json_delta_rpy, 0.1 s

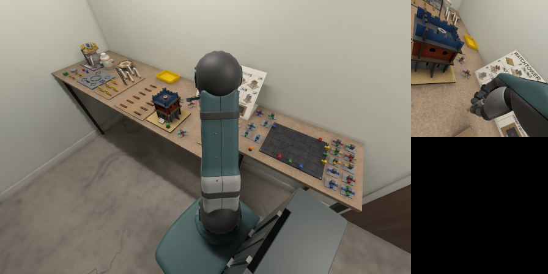R 511 -376 135, 1 -2 -100, 76 -65 1, 2, tips 16 39 124, 24 53 125, 7 58 126. Base. Head -45 50. Camera -6 119 732, 45 -45 -77, -71 -71 0

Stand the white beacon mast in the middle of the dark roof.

{"arm": {"position": {"x": 19.9, "y": 9.0, "z": 11.1}, "rotation": {"roll": -0.2, "pitch": 0.0, "yaw": 1.9}, "grip": 0.00}}
